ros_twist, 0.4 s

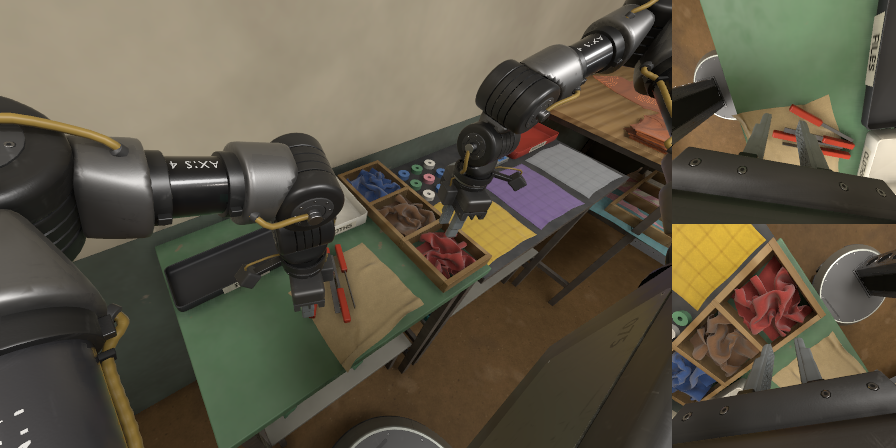R 388 -302 142, -1 0 -100, -87 50 0, 29. L 429 40 117, 0 0 -100, 91 -42 0, 34. Base. Camera 198 175 615, 52 -43 -74, -60 -80 5

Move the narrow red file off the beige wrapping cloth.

right_twist: {linear: {x: 0.000, y: 0.000, z: 0.000}, angular: {x: 0.00, y: 0.00, z: 0.00}}
right_gripper: {position: 0.029}
left_twist: {linear: {x: 0.009, y: -0.011, z: -0.012}, angular: {x: 0.00, y: 0.00, z: 0.20}}
left_gripper: {position: 0.034}
cmd_vel: {linear: {x: 0.000, y: 0.000}, angular: {z: 0.000}}
